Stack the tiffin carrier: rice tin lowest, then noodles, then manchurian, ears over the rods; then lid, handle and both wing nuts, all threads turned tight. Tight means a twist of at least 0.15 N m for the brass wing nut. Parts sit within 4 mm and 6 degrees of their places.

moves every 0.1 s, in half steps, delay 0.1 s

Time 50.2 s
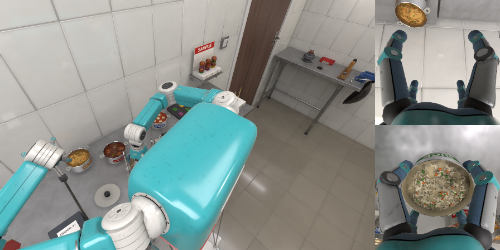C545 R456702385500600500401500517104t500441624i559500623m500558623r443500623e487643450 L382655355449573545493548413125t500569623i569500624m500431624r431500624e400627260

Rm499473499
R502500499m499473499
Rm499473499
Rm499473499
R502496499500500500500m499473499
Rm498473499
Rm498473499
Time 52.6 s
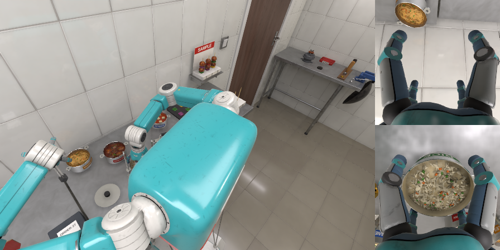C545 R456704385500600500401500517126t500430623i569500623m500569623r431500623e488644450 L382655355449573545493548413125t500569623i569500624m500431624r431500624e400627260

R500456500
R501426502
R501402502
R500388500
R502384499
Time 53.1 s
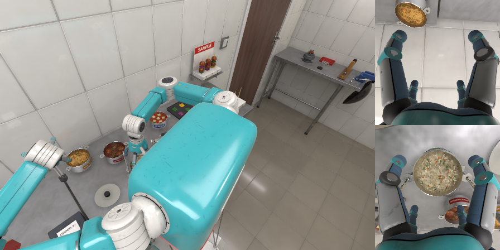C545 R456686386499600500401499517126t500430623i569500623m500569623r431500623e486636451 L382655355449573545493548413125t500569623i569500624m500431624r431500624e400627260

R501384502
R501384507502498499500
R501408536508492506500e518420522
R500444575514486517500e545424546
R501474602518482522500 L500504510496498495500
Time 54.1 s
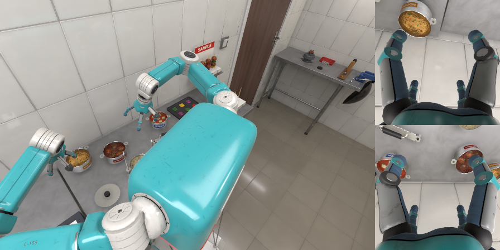C545 R455656423472594517404473491126t500430623i569500623m500569623r431500623e508612471 L380663364459585532511539409125t500569623i569500624m500431624r431500624e396630273

R503496614522478523500 L495558569480476462500
R500496614522478523500 L492560569481476464500
R500496611519480523500 L489558566482478466500
R502498604518480522500 L491552562482480468500
R503496588516484520500 L492544550484482474500
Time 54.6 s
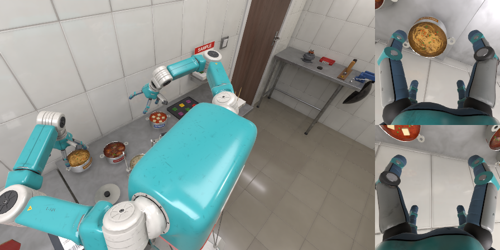C545 R454656454448581526416457466126t500430623i569500623m500569623r431500623e538614482 L379681382487599508539513409125t500569623i569500624m500431624r431500624e397636304

R502496568513488515500 L494534536489486480500
R502496540508492509500 L495520519494492487500
L498506507
R500496500 L500498500500498500500
hold
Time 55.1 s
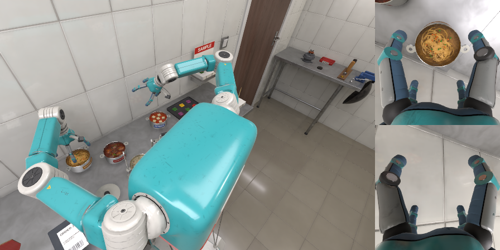C545 R453655467438573527424452456126t500430623i569500623m500569623r431500623e553614483 L378687389501600500548499412125t500569623i569500624m500431624r431500624e404636322

R502498499
hold
L500498497
R502500496
hold
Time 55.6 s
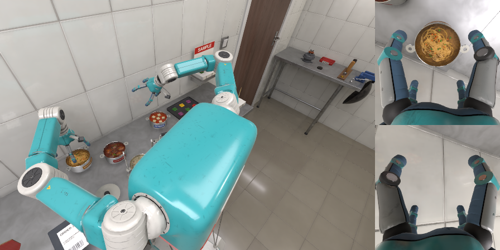C545 R453655467438574527424452456126t500430623i569500623m500569623r431500623e552614483 L378687389500600500548500412125t500569623i569500624m500431624r431500624e404636322

hold
Rt500501500i499500500m500499500 L502500499
Rt500511500i490500500m500491500r509500500 L503512497
Rt500513500i487500500m500488500r512500500 L505528496
Rt500511500i489500500m500489500r511500500 L506542498
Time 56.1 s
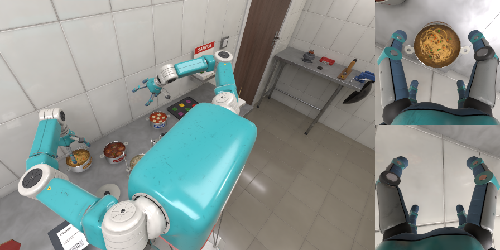C545 R453656467438574527424452456115t500436623i564500623m500564624r435500624e552614483 L378690389500600500548500412125t500569623i569500624m500431624r431500624e404637321

Rt500499501i497500501m500498501r502500501 L506550498501502502500
Rt500504501i489500501m500490501r510500501 L505552496
Rt500498500i498500500m500498500r503500500 L503546497
Rt500501499m500498499r501500499 L502538499
Ri500500499m500501499r499500499 L502526499
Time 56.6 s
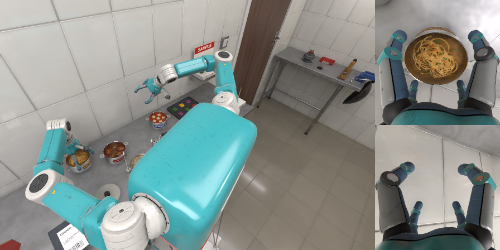C545 R453656467438574527424452456098t500443624i553500624m500554624r446500624e552614483 L379703389500600500547500412125t500569623i569500624m500431624r431500624e405644321

Rt500508501i489500500m500489500r511500500 L502512499
Rt500502500i502500500m500501500r500500499
Rt500501500i504500500
hold
hold
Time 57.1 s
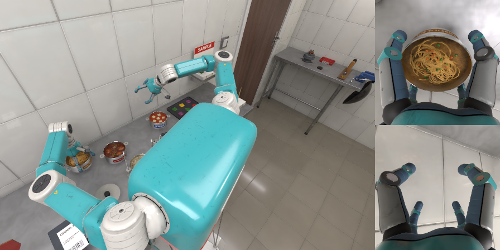C545 R453656467438574527424452456096t500445623i553500624m500554624r447500623e552614483 L379706389500600500547500412125t500569623i569500624m500431624r431500624e406646321

hold
Rt500506500i496500500m500496500r506500501 Lt500491500i493500500m500507500r507500500
Rm500491500 L502498499t500487500i489500500m500511500r511500500
Ri495500500m500496500 Li490500499m500510499r510500499
Ri495500500m500496500r504500500 Lt500493499i490500499m500510499r510500499
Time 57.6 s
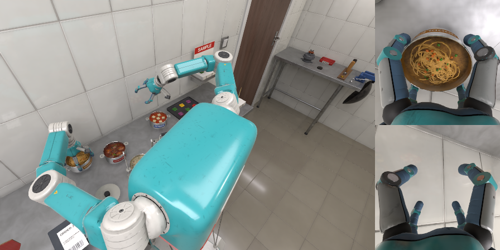C545 R453656467438574527424452456088t500449623i552500623m500550624r450500624e552614483 L379706389500600500547500412108t500560623i562500624m500439624r439500624e406646321

Ri495500500m500497500r503500500 Lt500501501i497500501m500503501r501500501
Rt500501500 Lt500497502i487500502m500513502r511500502
Rt500503500 Lt500489503i476500502m500524502r521500502
Rt500499500r501500500 Lt500486502i473500501m500526501r524500500
Rt500504500i491500499m500492499r509500499 Lt500486501
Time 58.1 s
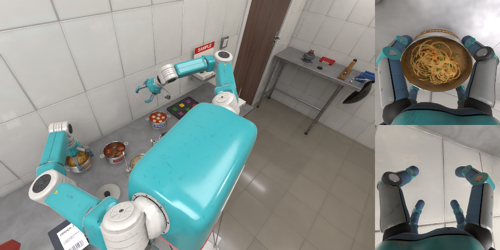C545 R453656467438574527424452456082t500452623i547500623m500547624r453500624e552614483 L379706389500600500547500412104t500559624i560500624m500441624r443500624e406646321

Rt500502500i499500500m500499500r501500500
Rt500506499i492500499m500492499r507500499 Lm500525500
Rt500501500i504500500m500503500r496500500
Rt500499500 L502496499
L502492499
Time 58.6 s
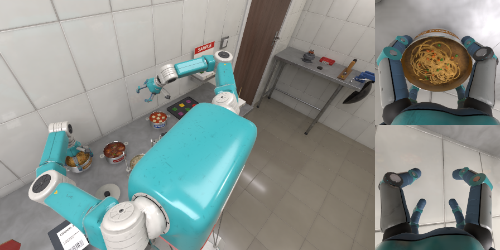C545 R453656467438574527424452456074t500455623i542500623m500542623r457500623e552614483 L379706389500600500547500412104t500558625i559500624m500441624r443500624e406646321

Rt500499500r498500500 L502482499
L500466500
L503444500
L506422501e486460496
L520412502500506500500
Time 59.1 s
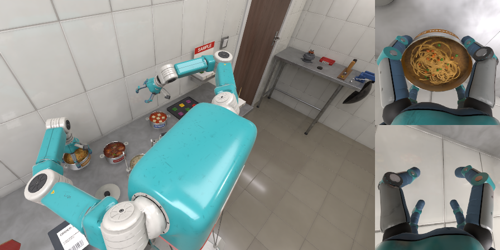C545 R453656467438574527424452456079t500454623i546500623m500546623r454500623e552614483 L379698389500600500548500412104t500558625i559500624m500441624r443500624e405643321

L546414506500512500500
L571428511500520500500
L587444514500524500500
L595456515500526500500
L596460517500528500500
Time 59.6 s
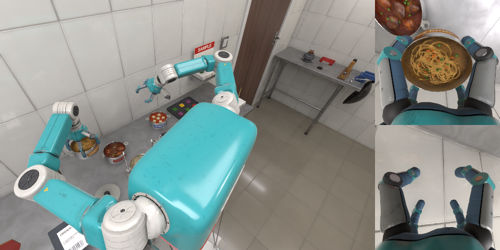C545 R453656467438574527424452456079t500454623i546500623m500546623r454500623e552614483 L395680392500600500533501406104t500558625i559500624m500441624r443500624e403636320

L596460517499528498500
L599460517499528498500e510472528
L598460515500528500500e510462528
L598460515500528500500e516464536
L596460517500528500500i474501500m501526500r523501500e519458536
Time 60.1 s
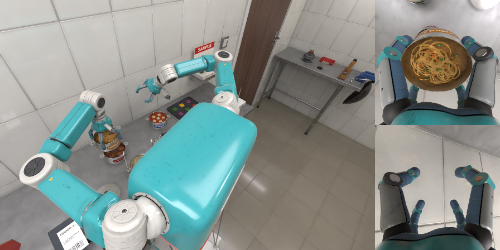C545 R453656467438574527424452456079t500454623i546500623m500546623r454500623e552614483 L421670397500600500506500400104t500558625i559500624m500441624r443500624e405630326

L596462517500526500500t500487501i474501500r523501500e523460538
L592464508500524500500i474501500r523501500e525472537
L584470496499520498500i474501500m501526500r523501500e520478528
L566480482499514498500i474502500m501526500r523502499e507472512
L543492470i474502500m501526500r523502499e497480497
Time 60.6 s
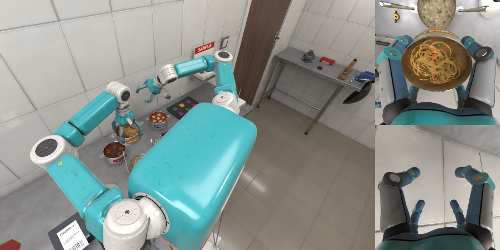C545 R453656467438574527424452456079t500454623i546500623m500546623r454500623e552614483 L445662399500600500484500401104t500558625i559500624m500441624r443500624e411621336

L524496473i474502500m501526500r523502500e491494489
L509498485i474502500m501526500r523502500e495502491
Li474502500m501526500r523502500e499500498
Li474502500m501526500r523502500
Li474502500m501526500r523502500
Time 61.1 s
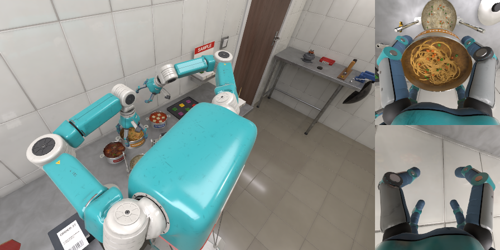C545 R453656467438574527424452456079t500454623i546500623m500546623r454500623e552614483 L449662395500600500483500401104t500558625i559500624m500441624r443500624e410619335

Li474502500m501526500r523502500
Li474502500m501526500r523502500
R503496500 Lt500488500i474502500m501526500r523502499
Li474502500m501526500r523502499
Li474502500m501526500r523502500
Li473502500m501526500r523502500
R502496499 Li473502500m501526500r523502500
Rt500504500i496500500m500496500r504500500 L505494496i473503500m501526500r523503500
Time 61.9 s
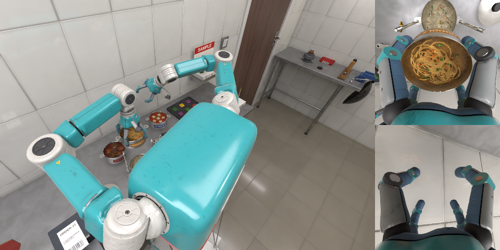C545 R453655467438574527424452456079t500454623i546500623m500546623r454500623e552614483 L449662395500600500483500401104t500558624i559500624m500441624r443500624e410619335

Rt500512500i488500500m500488500r512500500 L509496485i473503500m501526500r523503500
Rt500512500i488500500m500488500r512500500 L515498475i473503500m501526500r523503500
Rt500512500i488500500m500488500r512500500 L521498462500502500500i473503500m501526500r523503500
Rt500511500i488500500m500489500r511500500 L523500458i473503500m501526500r523503500
Rt500505499i494500499m500493499r507500499 L522506461i473503500m501526500r523503500
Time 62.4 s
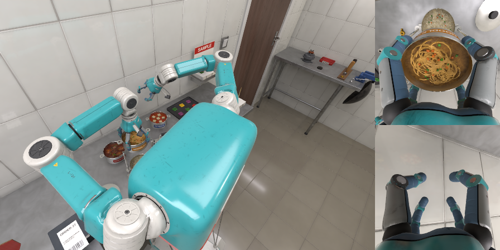C545 R453655467438574527424452456053t500468623i534500623m500533623r466500623e552614483 L453663389500600500482500402103t500558624i559500624m500441624r443500624e409620333

Rt500503500i498500500m500497500r503500500 L521512465i473503500m501526500r523503500
Rt500503499i496500499m500496499r505500499 L513520479i473503500m501526500r523503500
Rt500510497i487500496m500487496r513500496 L506522492i473503500m501526500r523503500
Rt500501500i498500500m500498500r502500500 L502518499i473503500m501526500r523503500
Rt500506498i492500497m500491497r509500497 L502514499i473503500m501526500r523503500
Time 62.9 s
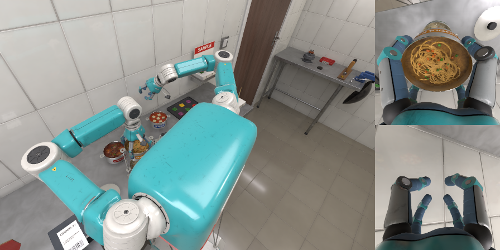C545 R453655467438574527424452456032t500477621i523500621m500522621r478500621e552614483 L456668384500600500482500402104t500558624i559500624m500441624r443500624e407623331

Rt500496502i505500502m500505502r495500502 L502512499i473503500m501526500r523503500
Ri504500502 L502510499i473504500m501526500r523504500
L500508500i473504500m501526500r523504500
L502506499i473504500m501526500r523504500
Li473504500m501526500r523504500
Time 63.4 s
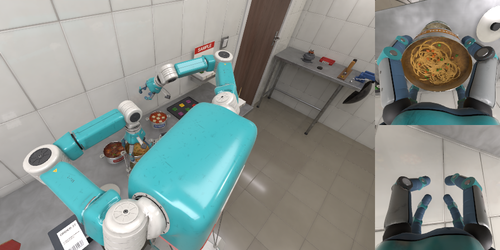C545 R453655467438574527424452456038t500474623i526500623m500525623r475500623e552614483 L456673384500600500482500402104t500558624i559500624m500441624r443500624e407626330

Li473504500m501526500r523504500
Li473504500m501526500r523504500
Li473504500m502526500r522504500
L502498499i473504500m502526500r522504500
L502512499i473504500m502526500r522504500
L501528502i473504500m502526500r522504500
L501544502i473504500m502526500r522504500
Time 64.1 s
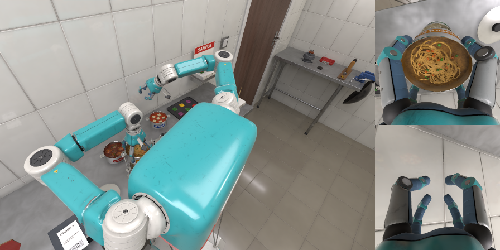C545 R453655467438574527424452456039t500474623i526500623m500526623r474500623e552614483 L456676384500600500482500402104t500558624i559500624m500441624r443500624e407627330

L502554499i473504500m502526500r522504500
L502554499i473504500m502526500r522504500
L502548499i473504500m502526500r522504500
L502536499i473504500m502526500r522504500
L500522500i473505500m502526500r522505500
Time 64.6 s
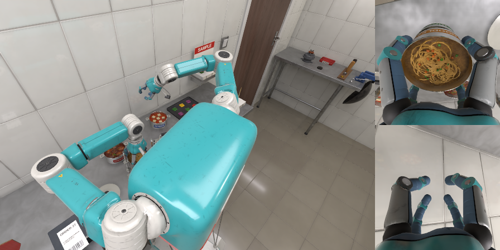C545 R453655467438574527424452456039t500474623i526500623m500526623r474500623e552614483 L456690384500600500482500402104t500558624i559500624m500441624r443500624e408636329

L500508500i473505500m502526500r522505500
Lt500487501i473505500m502526500r522505500
R502498499 L502500499i473505500m502526500r522505500
Li473505500m502526500r522505500
L502496499500500500500i473505500m502526500r522505500
Li473505500m502525500r522505500
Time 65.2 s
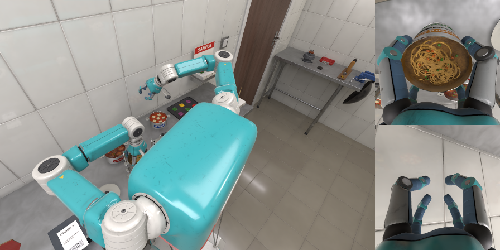C545 R453655467438574527424452456039t500474623i526500623m500526623r474500623e552614483 L456692384500600501482501402103t500558624i559500624m500441624r443500624e408637329

Li473505500m502525500r522505500
Li473505500m502525500r522505500
L502496499500500500500i473505500m502525500r522505500
Li473505500m502525500r522505500
Li473505500m502525500r522505500
Li472505500m502525500r522505500
Lt500488501i474503500m502524500r521503500
L502498499t500494501i487502501m501511501r510502501
Lt500501500i501500500m500499500r499500500
Lt500502500i502500500m500498500r498500500
Lt500503500i503500500m500498500r497500500
Lt500504500i503500500m500497500r497500500
Lt500508500i508500500m500492500r492500500
Li506500500m500493500r492500500
Lt500505499r494500499
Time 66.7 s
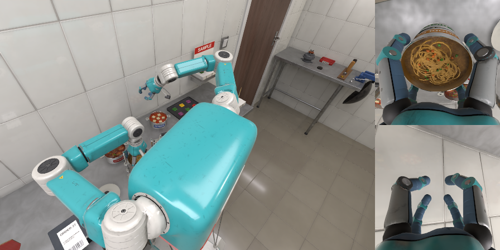C545 R453655467438574527424452456039t500474623i526500623m500526623r474500623e552614483 L456692384500600501482501402115t500564624i565500624m500436624r437500624e408638329

Lr497500499
hold
L502480499
L502456499498500501500
L500426500
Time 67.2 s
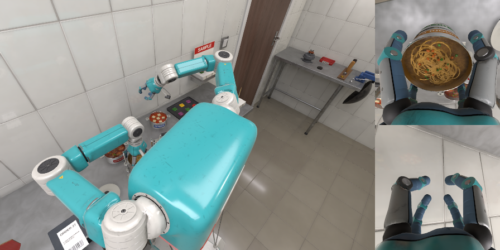C545 R453655467438574527424452456039t500474623i526500623m500526623r474500623e552614483 L456691384500600501482501402125t500569623i569500624m500431624r431500623e408637329

L502402499
L500390500
L498386501
L473408514500496500500
L439448532500490500500
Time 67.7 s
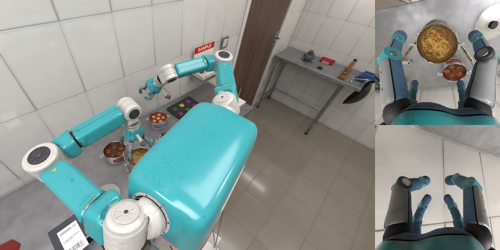C545 R453655467438574527424452456039t500474623i526500623m500526623r474500623e552614483 L455665384500600500482500402125t500569623i569500624m500431624r431500623e407622331

L419496543499488498500
L416538546500490500500
L422568543501494502500
L431578541501496502500
L435578538501496502500
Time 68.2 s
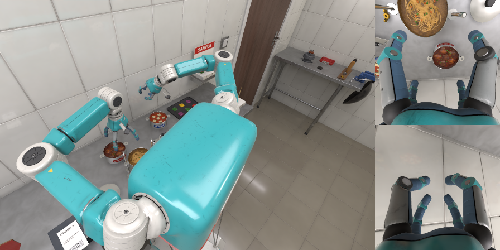C545 R453655467438574527424452456039t500474623i526500623m500526623r474500623e552614483 L435668395501600500490500400125t500569623i569500624m500431624r431500623e406623329

L437574536501496502500
L447562530501496502500
L459546523
L477526513
L493508504
